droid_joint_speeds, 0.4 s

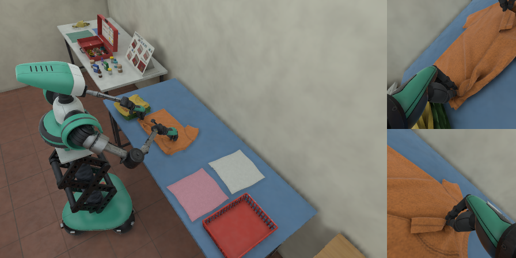R joints 50 33 -65 82 19 -52 57, 609 -138 41, 14 0 -99, 99 2 14, 0, tips 14 40 125, 22 48 125, 7 52 126, -13 47 121, -27 49 109. L joints 36 48 -57 103 23 -54 47, 512 173 33, 6 0 -100, -99 16 -6, 0, tips 14 -41 124, 22 -51 126, 2 -48 125, -12 -47 122, -28 -49 110. Torso joints 306. Base. Camera -50 -1226 1395, 44 56 -70, 83 -56 7

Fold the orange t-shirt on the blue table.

[0.00, -0.04, 0.00, -0.08, 0.01, 0.06, -0.01, 0.68, -0.015, -0.148, 0.059, 0.008, 0.108, 0.033, -0.003, 0.079, 0.016, 0.002, 0.052, 0.002, -0.001, 0.055, 0.003, 0.03, -0.03, -0.01, -0.06, 0.03, 0.03, -0.05, 0.69, -0.015, 0.145, 0.057, 0.006, -0.116, 0.034, -0.001, -0.071, 0.013, -0.003, -0.055, 0.000, 0.000, -0.055, 0.001, 0.000, 0.000, 0.000, 0.000]
